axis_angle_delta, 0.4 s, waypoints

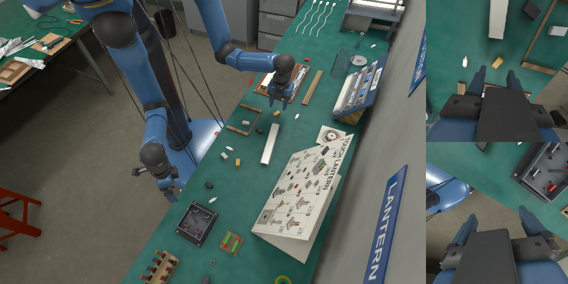R 268 -424 68, 3 -4 -100, 67 -74 5, 94. L 471 110 65, 0 0 -100, -100 -9 0, 48. Base. Camera 670 -611 908, -36 42 -83, 86 49 -12

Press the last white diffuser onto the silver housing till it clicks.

right position: 0.0 0.0 0.0
left position: 3.5 -15.1 -1.3; rotation: -0.02 0.02 1.00 3.5
base: 0.0 0.0 0.0
